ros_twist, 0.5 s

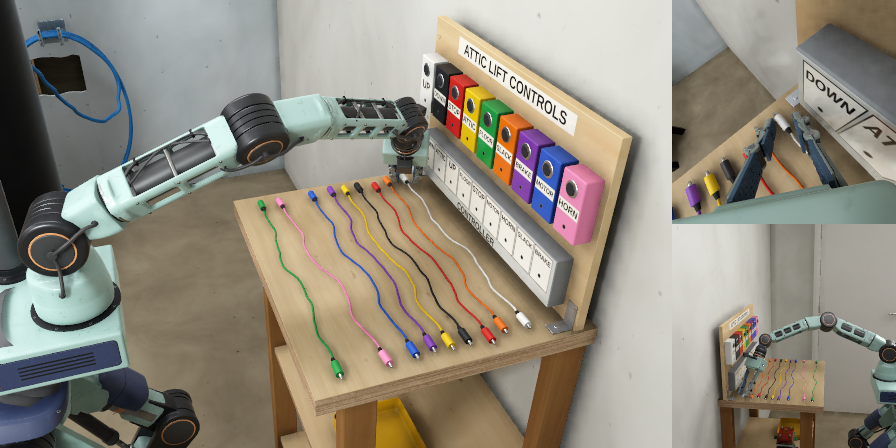R 760 248 26, 28 55 -78, 89 -45 0, 32. Base. Camera 159 -1032 823, 27 79 -55, 95 -32 0

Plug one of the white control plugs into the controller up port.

twist: {linear: {x: 0.000, y: 0.000, z: -0.004}, angular: {x: 0.00, y: 0.00, z: 0.00}}
gripper: {position: 0.000}
cmd_vel: {linear: {x: 0.000, y: 0.000}, angular: {z: 0.000}}
